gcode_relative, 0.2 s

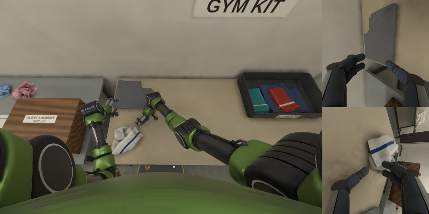R 408 145 56, -57 58 -58, -40 42 81, 29, tips 0 -24 146, 12 23 147, -12 22 147. L 498 303 163, 74 -20 -64, -63 11 -77, 46, tips 0 32 145, 12 -31 147, -12 -31 147. Base. Head 0 64. Camera 96 2 968, 44 0 -90, 0 -100 0

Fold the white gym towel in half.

T1 G91 G1 X-2.1 Y4.1 Z-2.9 A0.4 B0.3 C0.2 S28.7
T2 G91 G1 X0.0 Y0.0 Z0.0 A0.0 B0.0 C0.0 S46.2
